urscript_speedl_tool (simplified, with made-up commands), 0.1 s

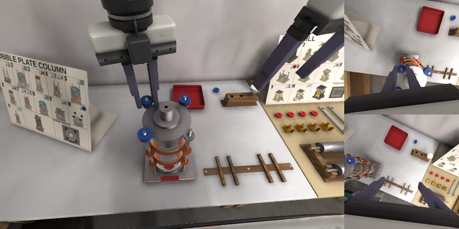R 255 204 276, -5 99 13, 94 0 33, 120. L -61 248 247, 0 100 0, 94 0 34, 29. Base. Head -4 51. Camera 522, 0 78 63, 100 0 0

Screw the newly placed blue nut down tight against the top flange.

right: speedl(in_tool([0.000, 0.000, 0.000, 0.00, 0.00, 0.00]), a=5)
right: rq_move(17)
left: speedl(in_tool([-0.001, -0.002, 0.001, 0.07, 0.01, 2.22]), a=5)
left: rq_move(225)
set_base([0.000, 0.000, 0.00])
set_head([0.00, 0.00])
